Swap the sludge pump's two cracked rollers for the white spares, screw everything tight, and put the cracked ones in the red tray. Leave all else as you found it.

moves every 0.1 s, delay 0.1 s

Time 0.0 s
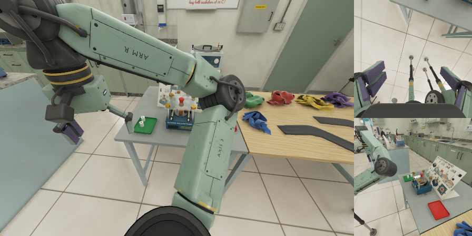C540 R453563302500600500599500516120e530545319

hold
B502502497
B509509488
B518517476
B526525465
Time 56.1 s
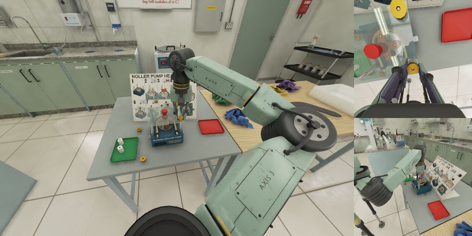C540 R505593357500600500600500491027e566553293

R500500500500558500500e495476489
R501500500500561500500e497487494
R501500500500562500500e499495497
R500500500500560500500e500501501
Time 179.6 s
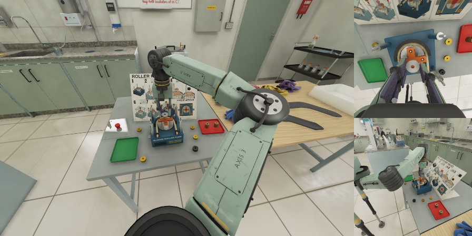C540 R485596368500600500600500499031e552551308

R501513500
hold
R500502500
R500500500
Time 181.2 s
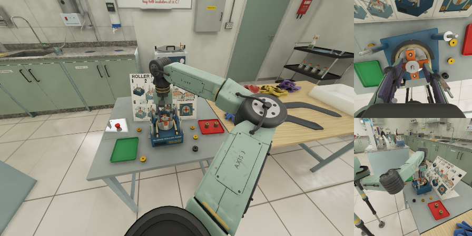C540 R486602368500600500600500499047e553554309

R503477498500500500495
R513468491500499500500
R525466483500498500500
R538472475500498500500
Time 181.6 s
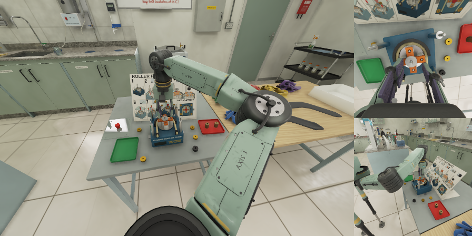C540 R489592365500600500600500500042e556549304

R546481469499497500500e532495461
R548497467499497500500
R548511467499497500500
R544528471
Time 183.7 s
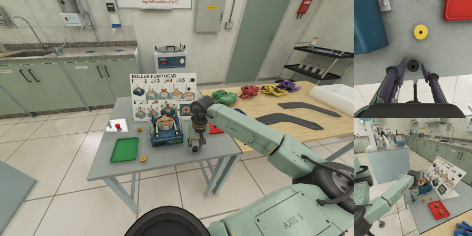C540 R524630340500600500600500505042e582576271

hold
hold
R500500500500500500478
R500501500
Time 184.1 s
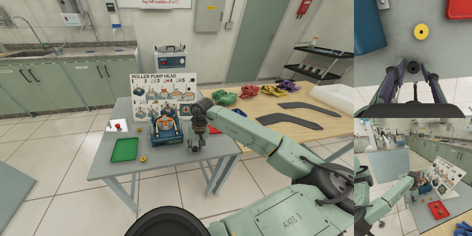C540 R524631340500600500600501505042e582576271

hold
hold
hold
hold
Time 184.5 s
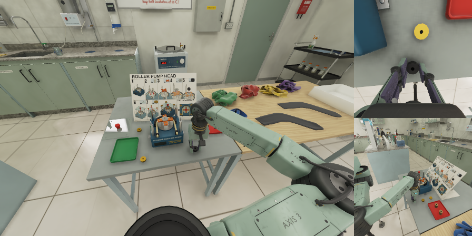C540 R524631340499600500600501505028e582576271

hold
hold
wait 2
R500490500
R500477500500499500500
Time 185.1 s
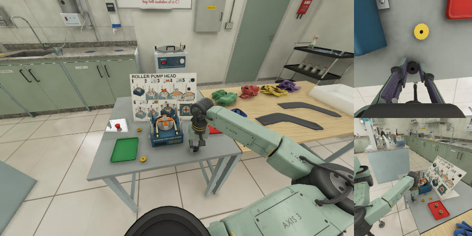C540 R524631340499600500600501505027e582575271

R499461501500497500500
R497449502500495500500
R493442505500492499500
R489441508500490499500
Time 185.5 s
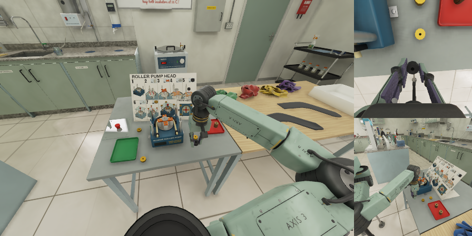C540 R524613341500600500600500510027e580566273

R481443513500488500500
R474447518499487500500
R465460524499487500500
R457473529500487500500
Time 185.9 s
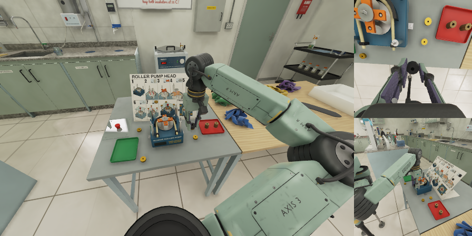C540 R515590347500600500596500527027e571555286

R451488533501487500500
R450502534501488500500e463494542
R455513531501490500500
R462519526501492500500
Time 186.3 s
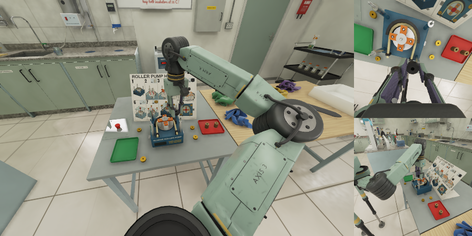C540 R498585359500600499591500542027e560551300

R475520517501495501500
R487517509
R495516504501499500500
R498515501
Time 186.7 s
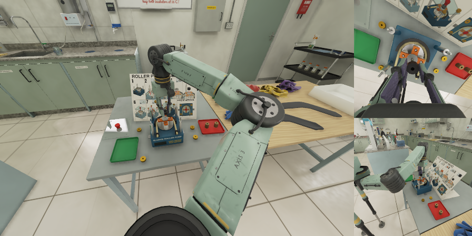C540 R486593368500600500587500550027e552555310

R500514500
R501512500
R500508500
R500503500
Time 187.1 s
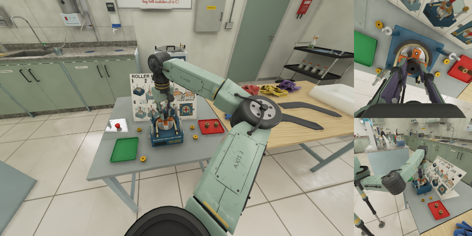C540 R486598368500600500587500550027e552557311

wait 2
R500495500
R500489500
R500488500
hold
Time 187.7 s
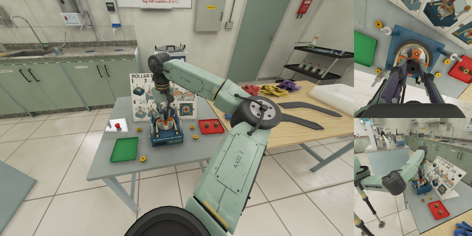C540 R486598367500600500587500550027e552557310

hold
hold
hold
hold
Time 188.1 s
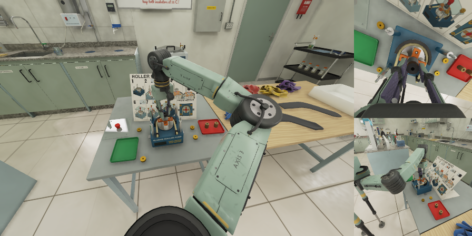C540 R486596368500600500587500550027e552556310

R500500500
R500501501
hold
R500501500
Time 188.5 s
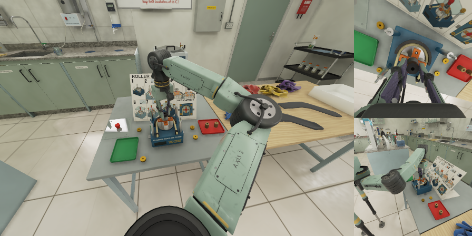C540 R486596368500600500587500550027e552556311

hold
hold
R500503500
R500506500
R500507500
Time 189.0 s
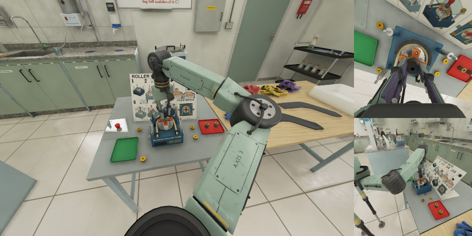C540 R486597368500600500587500550027e552556311

R500507500
R500505500
hold
hold
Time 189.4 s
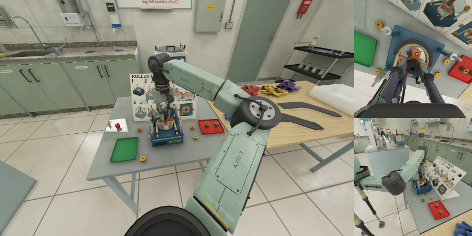C540 R486599368500600500587500550027e552557311

R500502500500525500500
R500502500500550500500
R500502500500561500500e500482492
R500502500500560500500
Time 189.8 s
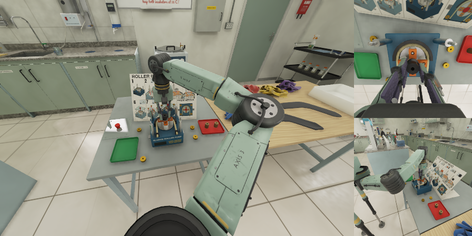C540 R486599368500600500600500495027e552553309

R500502500500561500500e499488495
R500502500500560500500e500497498
R499502500500561500500
R499502500500562500500e500501500
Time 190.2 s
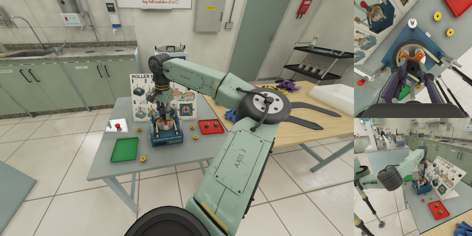C540 R486599368500600500559500419027e551549307

R500502501500562500500e501501500
R500502501500561500500e501504502
R500502501500562499500
R500502501500561499500e500502501
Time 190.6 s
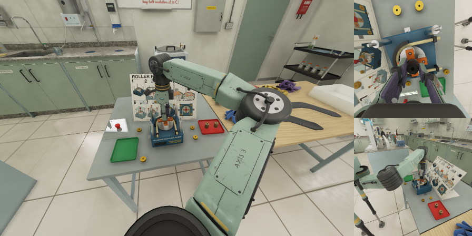C540 R485599368500600500472500404027e552549307

R500502501500560499500
R500502501500560500500e501504501
R500502501501561500500e501502500
R501501501500561499500e500504502
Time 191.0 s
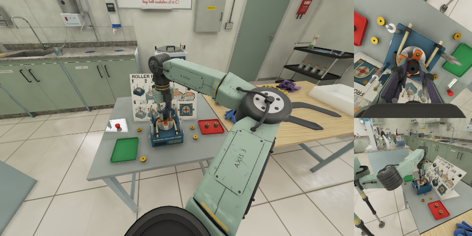C540 R485599368499600500413499451027e552549307

R501501501500561499500e500499500
R501501501500562499500e500500500
R501501501500561499500e500499499
R501501500500561499500e500501500
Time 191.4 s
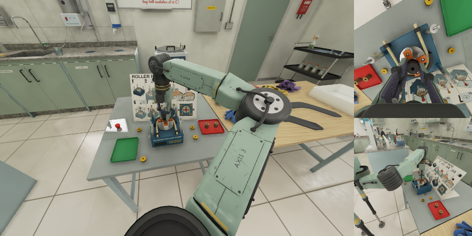C540 R485599368499600500412499548027e552550307

R501501500500561499500e500500500
R501501500500557499500e500500500
R501501500500537499500e500503502
R501501500499511500510
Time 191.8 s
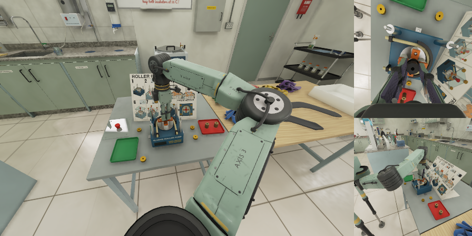C540 R485599368500600501470499595027e552550308

R501501500499479500509e501512505
R500500500500453500500
R499499500500442500500
R500499500500441499500
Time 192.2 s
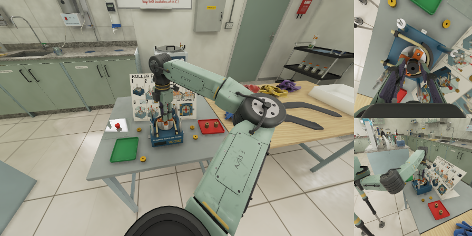C540 R486599368499600500425500566036e553556310

R500500500500440500500e500509504
R500500500500439500500e500502501
R500500499500439500500
R500500499500440500500e500498499
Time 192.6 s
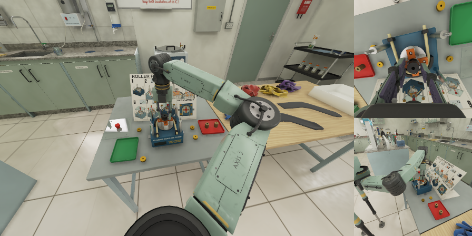C540 R486599368500600500401500483036e553559311

R500501500500439500500
R500500500500440500500e500501501
R499500500500438500500e500497499
R500499500500439500500
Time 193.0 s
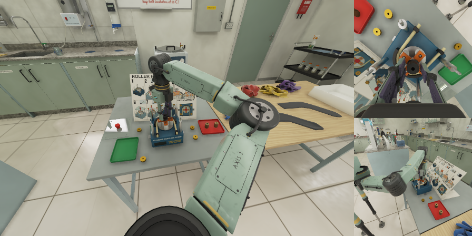C540 R485599368500600500453500412036e553558311

R500500500500440500500e500498499
R500501501500439500500e500498499
R501500500500438500500
R500500500499440500500e500500500
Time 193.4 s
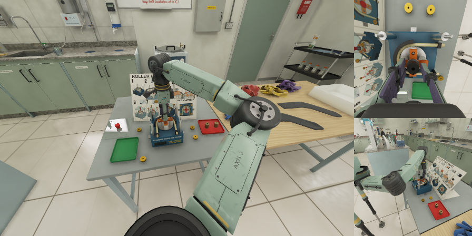C540 R486599368500600500538500408036e553559311

R500500500499439500500
R500499500500439500500e500497499
R500501500500439500500e501497498
R500500500500439500500
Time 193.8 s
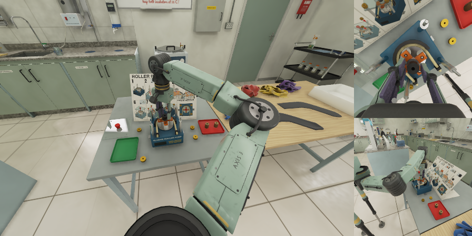C540 R486599368500600500596500474036e553558311

R500500500500440500500e500500500
R500500500500443500484e500498499
R500499500500463500500
R500500500500488500500
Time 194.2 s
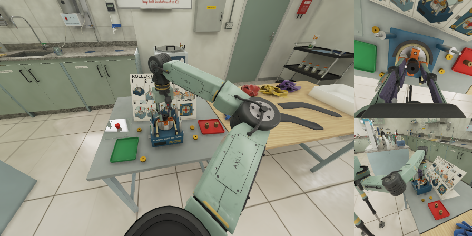C540 R485599368500600500588500547033e553559311

R500501500500520500500
R500500500500547500500
R500500500500559500500
R500500500500560500500e499481492
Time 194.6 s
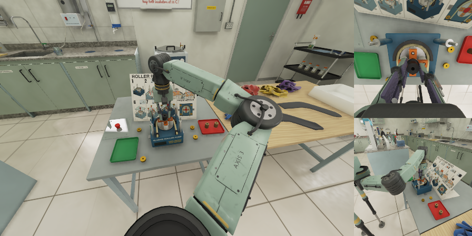C540 R485599368500600500600500495027e552555310

R500500500500561500500
R500500500500562500500
R500500500500561500500e500496498
R500500500500561500500e500501501
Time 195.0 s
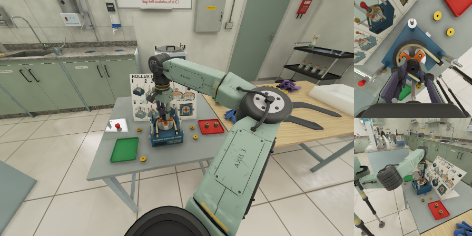C540 R486599368500600500558500419027e552549307

R500500500500561500500e500503502
R500500500500560500500
R500500500500561500500e500502501
R500500501500561499500
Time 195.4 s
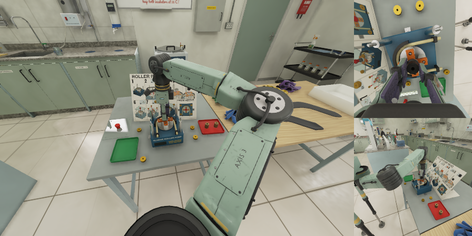C540 R486599368500600500473500404027e552549307

R500500501500561500500e500503502
R500500501500560500500
R500500501500560500500e500503501
R500500501500562500500
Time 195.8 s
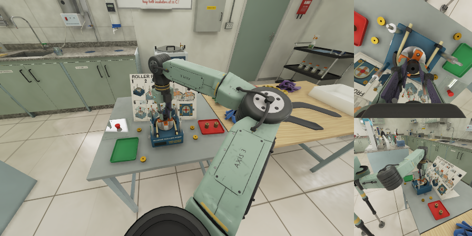C540 R485599368500600500408500461027e552549307

R500500501500561500500e500502501
R500500501500560499500e500500500
R500500501500561499500e501503501
R501500500500561499500e500499500
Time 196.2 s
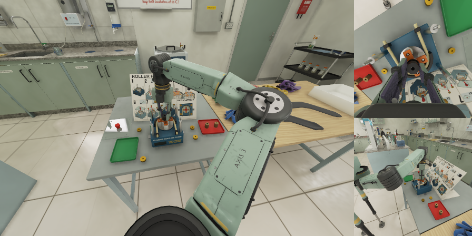C540 R485599368499600500412500548027e552550307

R501500500500561499500e500501501
R501500500500556499510e499499500
R501500500500538500509
R501500500500517500500
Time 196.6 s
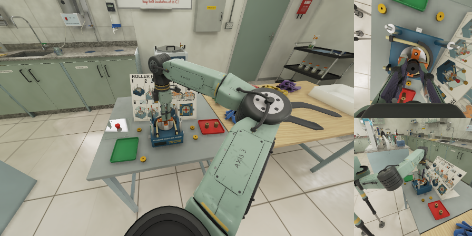C540 R486599368500600500470499595031e552549307

R500500500
hold
hold
hold
hold
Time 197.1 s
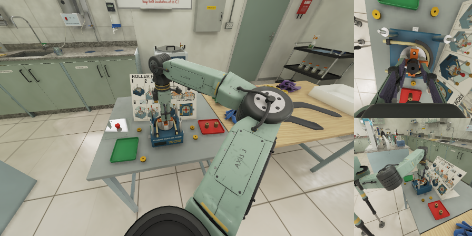C540 R486599368500600500473500596036e552549307

hold
R500500500500475500500
R500500500500450500500
R500501500500441500500
R500500500500439500500
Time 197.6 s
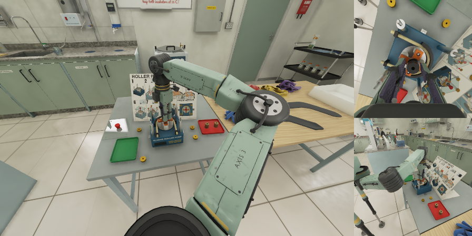C540 R486599368500600500425500566036e553553309

R499500500500440500500e500518508
R500500500500440500500
R500501500500439500500e500502501
R500500500500439500500
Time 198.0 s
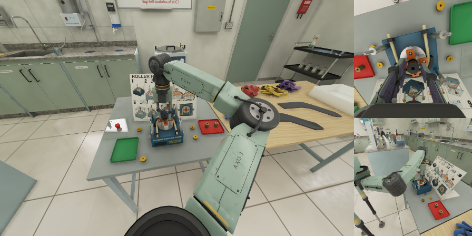C540 R485599368500600500402500482036e553559311

R500499500500440500500e499498500
R500501500500439500500e499498500
R500500500500440500500
R500500500500439500500e500498499
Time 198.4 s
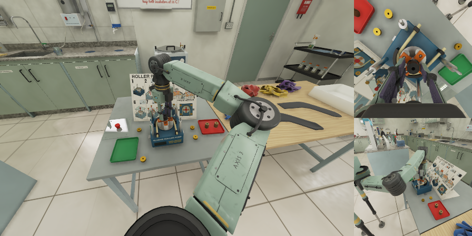C540 R485599368500600500452500412036e553559311

R500500500500440500500
R500500500500439500500e500498499
R500500500500439500500e500498499
R500500500500440500500
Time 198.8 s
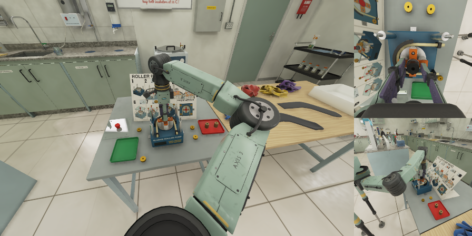C540 R486599368500600500538500408036e553558311

R500500500500439500500e501499499
R500500500500439500500e500499500
R500499500500440500500e500497499
R500501500499440500500e500498499
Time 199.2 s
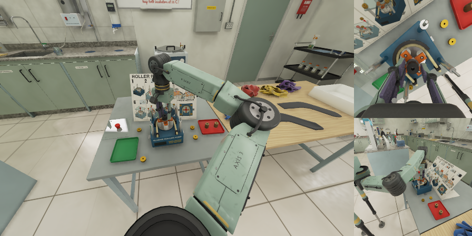C540 R485599368500600500593500462036e553558311

R500500500500439500500
R500500500500443500484
R500500500500461500500
R500500500500489500500
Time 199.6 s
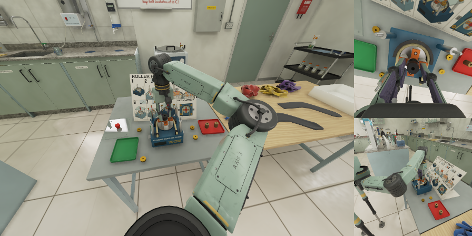C540 R486599368500600500588500547031e553561312

R500500500500521500500
R500500500500547500500
R500500500500558500500e500482493
R500500500500561500492
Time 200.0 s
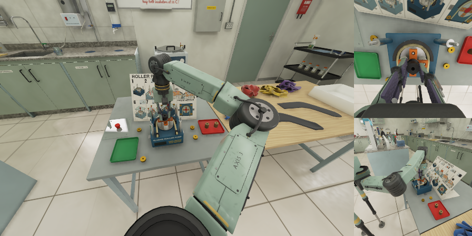C540 R485599368500600500600500495027e553557310

R500500500500561500500
R500500500500560500500
R500500500500560500500
R500500500500560500500e498493498
